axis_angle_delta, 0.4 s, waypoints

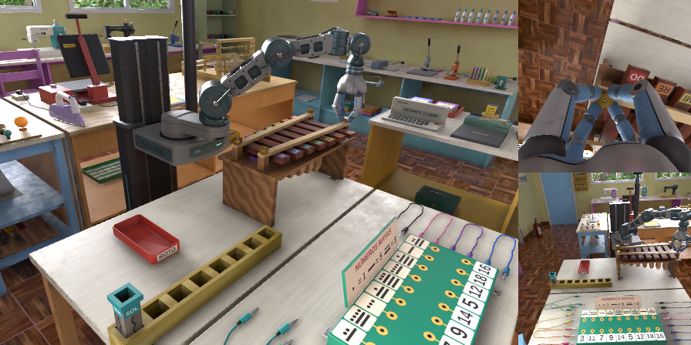R 562 386 257, -1 0 -100, -50 -87 1, 21, tips 0 -19 156, 20 0 157, 0 21 158, -20 0 157. Base. Camera 1126 -846 642, -56 71 -44, 77 64 5

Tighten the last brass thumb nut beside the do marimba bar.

position: 0.0 0.0 0.1; rotation: -0.01 -0.07 -1.00 6.3; gripper: 0.6; thumb: 0.0 1.2 -0.6; index: -2.0 0.1 -1.1; middle: 0.2 -2.2 -1.2; ring: 1.9 0.1 -1.0
base: 0.1 0.0 0.0
